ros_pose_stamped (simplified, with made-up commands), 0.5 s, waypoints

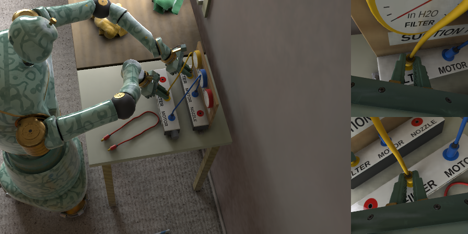R 616 9 70, 70 -28 -66, -38 -92 -1, 13. L 746 108 72, 70 -28 -66, -39 -92 -2, 15. Base. Camera 320 -898 1652, 18 44 -88, 97 -21 9
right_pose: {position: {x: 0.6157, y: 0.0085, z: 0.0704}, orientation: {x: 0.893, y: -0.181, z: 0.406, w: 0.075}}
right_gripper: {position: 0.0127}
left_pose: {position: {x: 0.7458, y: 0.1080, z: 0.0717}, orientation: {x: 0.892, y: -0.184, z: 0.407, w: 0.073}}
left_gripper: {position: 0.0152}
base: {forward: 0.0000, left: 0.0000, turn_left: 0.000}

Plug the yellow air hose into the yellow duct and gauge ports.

right_pose: {position: {x: 0.6158, y: 0.0077, z: 0.0462}, orientation: {x: 0.902, y: -0.182, z: 0.386, w: 0.074}}
right_gripper: {position: 0.0002}
left_pose: {position: {x: 0.7453, y: 0.1082, z: 0.0421}, orientation: {x: 0.902, y: -0.183, z: 0.383, w: 0.073}}
left_gripper: {position: 0.0000}
base: {forward: -0.0001, left: 0.0000, turn_left: 0.000}
